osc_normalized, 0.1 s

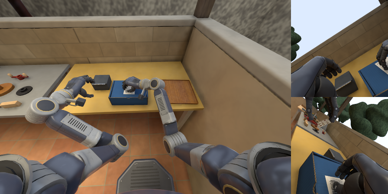R 571 102 105, 25 44 -86, 42 75 51, 13, tips 15 36 123, 21 63 126, 4 64 126, -12 64 121, -28 66 109. L 493 273 203, 54 -15 -83, -84 2 -54, 60, tips 15 -9 125, 21 -84 126, 4 -84 125, -13 -85 121, -27 -87 109. Base. Head -2 50. Camera 109 -3 582, 64 -3 -77, -4 -100 0

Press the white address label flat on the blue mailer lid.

[-0.005, -0.013, 0.047, 0.000, 0.000, 0.000, -0.39, 0.001, -0.050, -0.006, 0.000, 0.015, 0.000, 0.000, 0.015, 0.004, 0.000, 0.000, 0.000, -0.001, 0.019, -0.005, 0.000, 0.002, -0.001, 0.000, 0.000, 0.000, -0.25, 0.000, 0.000, 0.000, 0.000, 0.000, 0.000, 0.000, 0.000, 0.000, 0.000, 0.000, 0.000, 0.000, 0.000, 0.000, 0.000, 0.000, 0.000, 0.000, 0.000]
